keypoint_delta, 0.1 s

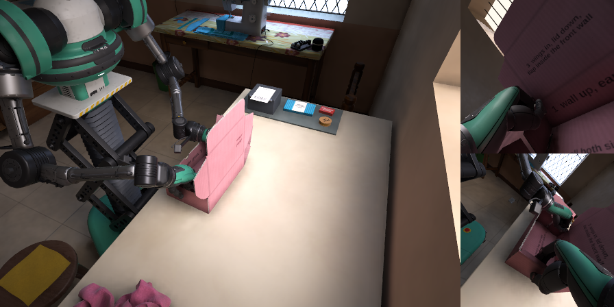R -142 655 562, 7 100 1, 50 -4 87, 5, tips 15 36 123, 23 56 123, 6 57 123, -10 45 57, -22 41 51. L 28 648 729, 70 69 -18, -67 72 19, 0, tips 35 -65 102, 21 -42 63, 5 -40 63, -10 -38 59, -22 -37 55. Base. Camera 697, 0 66 75, 100 0 0

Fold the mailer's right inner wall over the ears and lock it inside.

R503514498500500507495500498t503529486i499492496m499491496r500498500l501499501 L502520501510492500508491500t499499500i500500500m500500508r500500500l499500501 B500500500
